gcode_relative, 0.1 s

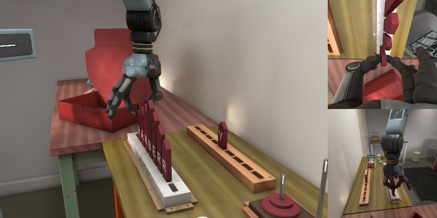R 376 451 120, -5 -6 -100, -63 -77 8, 5, tips 0 -13 175, 30 97 176, 0 15 177, -30 94 176. Base. Camera 933 -273 385, -52 80 -28, 84 54 -3

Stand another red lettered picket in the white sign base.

G91 G1 X-0.9 Y-1.0 Z-0.4 A0.0 B0.0 C0.0 S0.0
